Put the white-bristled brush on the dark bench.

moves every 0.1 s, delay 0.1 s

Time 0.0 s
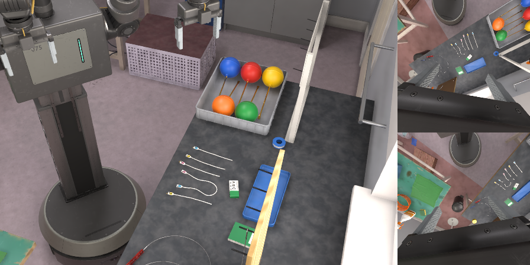C547 R388705501500600500588500548110e325647517 L502704532500600500588500548110e456651577

hold
B502500504
B508500514
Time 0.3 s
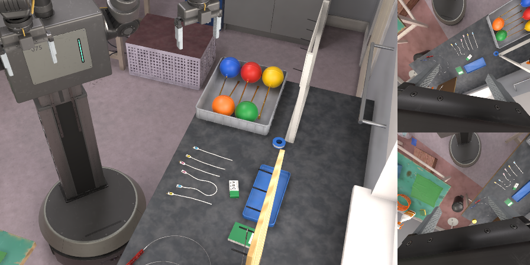C547 R388705501500600500588500548110e325647517 L502704532500600500588500548110e456651577

B516500528
L503501499 B524501542
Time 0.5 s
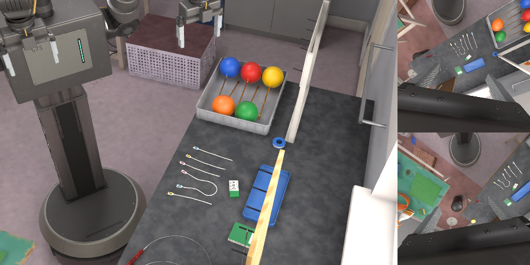C547 R390705500500600500587500550110e327647515 L503704534500600500587500550110e457651577

B531502554
R506501498 L505502499 B537502563
